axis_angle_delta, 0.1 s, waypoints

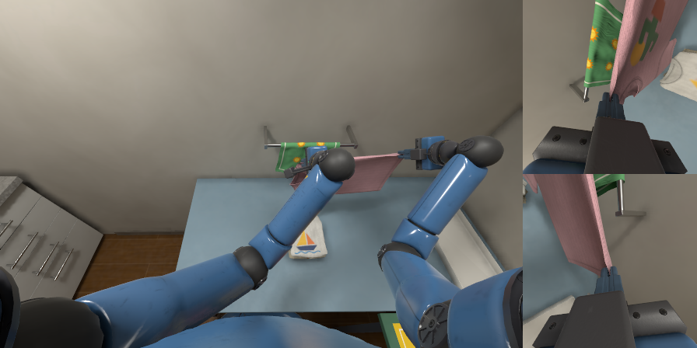R 591 -488 426, 67 8 -74, 73 9 68, 4. L 552 -149 426, 68 8 -73, -73 -8 -68, 4. Base. Head 0 52. Camera 106 -1 930, 62 0 -78, 0 -100 0

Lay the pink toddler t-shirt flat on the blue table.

right position: 0.0 2.1 0.1; rotation: -0.56 0.65 0.51 0.3; gripper: 0.0
left position: 0.2 2.2 0.1; rotation: -0.03 -0.16 0.99 0.2; gripper: 0.3
base: 0.0 -0.1 0.0
head: 0.0 0.2
